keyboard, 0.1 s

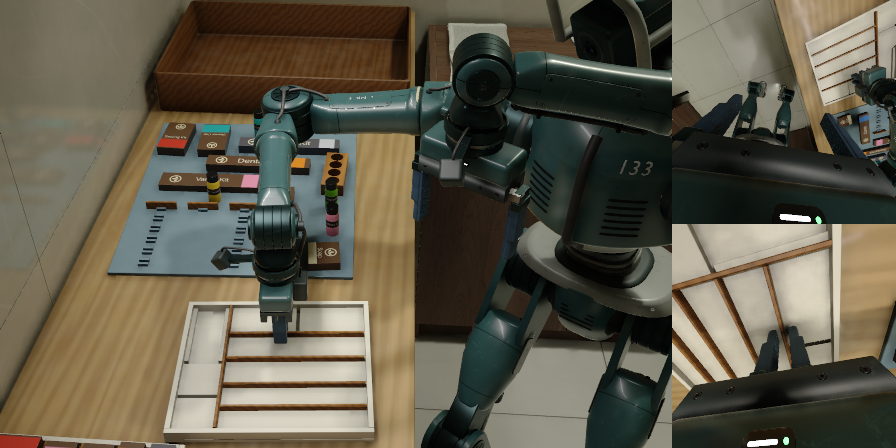R -91 927 902, 0 100 0, 0 0 100, 16. L 150 608 760, 0 100 0, -80 0 60, 110. Base. Camera 956, 0 62 78, 100 0 0

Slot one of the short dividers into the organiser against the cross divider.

R> r8 w1
